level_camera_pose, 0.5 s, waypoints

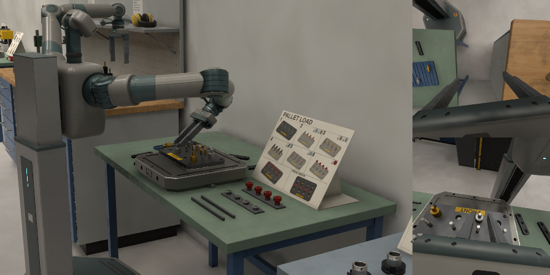R -110 567 2229, -68 63 -37, -48 0 88, 36. L -461 309 2979, 0 100 0, -63 0 78, 128. Base. Camera 703, 0 24 97, 100 0 0
R473642807432563463452500588036 L385577995500600500437500578128 B500500500

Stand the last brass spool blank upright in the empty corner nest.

R465633843466592481449499586039
